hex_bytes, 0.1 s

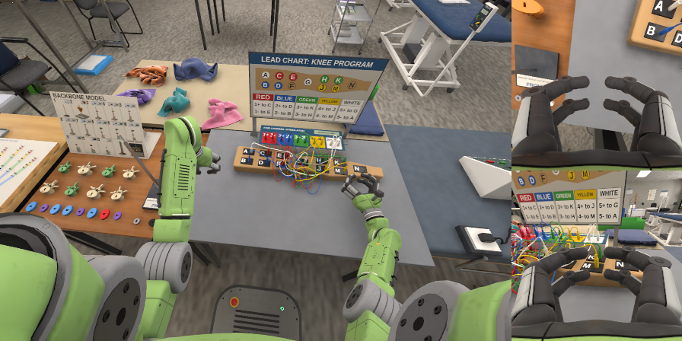R 394 673 446, -9 1 100, 100 0 9, 19, tips 18 -18 131, 18 17 131, -18 18 131, -18 -18 130. L -188 611 439, -1 97 26, 100 0 6, 19, tips 19 18 131, 18 -18 131, -18 -18 131, -18 18 131. Base. Camera 1545, 0 82 58, 100 0 0

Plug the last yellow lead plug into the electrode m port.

8A98517938D280B7F9DA28008008008008008008008008008008008008007FC801800800800D90800800800800800800800800800800800800800800800
